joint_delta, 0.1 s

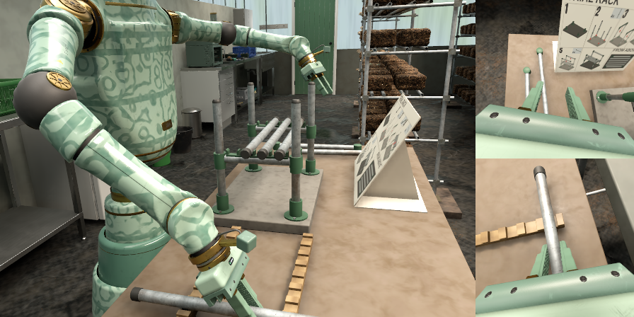R joints 55 57 -95 69 57 -20 -133, 515 -453 23, 54 1 -84, 0 -100 -1, 21. L joints 80 73 -88 72 -90 52 -37, 560 537 265, 56 -15 -81, -26 -97 0, 44. Torso joints 403. Base. Camera 662 -986 483, -28 91 -30, 96 28 -4

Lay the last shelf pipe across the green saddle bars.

R502508504514497491507479 L500500500500500500499500 B500500500
